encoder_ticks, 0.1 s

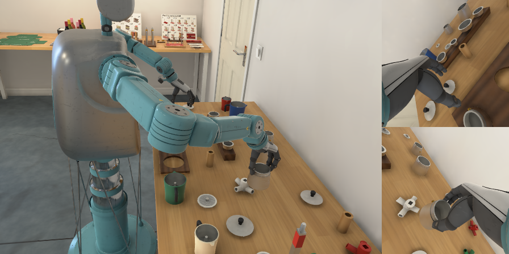R joints 75 86 -84 106 70 -40 23, 469 -446 955, 0 -1 -100, 99 10 0, 56, tips 16 9 124, 21 80 125, 4 79 125. L joints 81 67 -101 117 49 -40 39, 453 246 903, 0 0 -100, -87 49 0, 81, tips 15 2 125, 22 -94 126, 4 -94 126. Torso joints 340. Base. Camera -91 -1068 1532, 37 80 -48, 92 -39 5
2896,3022,1087,3251,2842,1589,2307,56,16,9,124,21,80,125,4,79,125,2965,2806,902,3385,2603,1598,2497,81,15,2,125,22,-94,126,4,-94,126,340,0,0,2048

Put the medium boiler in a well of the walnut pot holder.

2898,3023,1087,3332,2866,1583,2246,41,16,20,124,21,72,124,4,75,124,2971,2703,922,3279,2653,1593,2465,84,15,2,125,22,-96,126,4,-96,126,341,0,0,2048
